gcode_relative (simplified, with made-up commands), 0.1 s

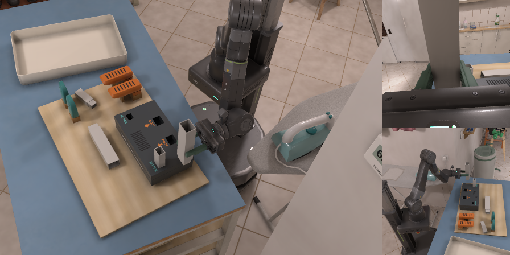R 590 285 197, 98 -21 0, -21 -98 0, 43. Base. Camera 1128 779 1278, -45 -40 -80, -72 69 6

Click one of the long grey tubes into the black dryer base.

G91 G1 X-0.3 Y-0.5 Z0.3 A0.0 B0.0 C0.0 S33.5
M100 (base) -9.1 -23.6 0.0
